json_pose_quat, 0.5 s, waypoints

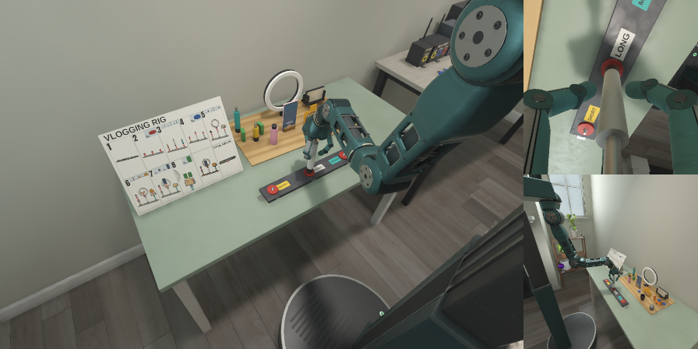R 438 -220 129, 1 -1 -100, -93 38 -1, 38, tips 0 -27 152, 24 14 152, -24 14 152. Base. Camera 61 434 846, 46 -47 -76, -72 -70 0
{"arm": {"position": [0.438, -0.220, 0.129], "rotation": [0.001, -0.558, 0.830, -0.005], "gripper": 0.038, "thumb": [0.000, -0.027, 0.152], "index": [0.024, 0.014, 0.152], "middle": [-0.024, 0.014, 0.152]}, "base": [0.000, 0.000, 0.000]}

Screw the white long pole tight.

{"arm": {"position": [0.436, -0.219, 0.128], "rotation": [0.003, -0.625, 0.781, 0.000], "middle": [-0.024, 0.014, 0.151]}}
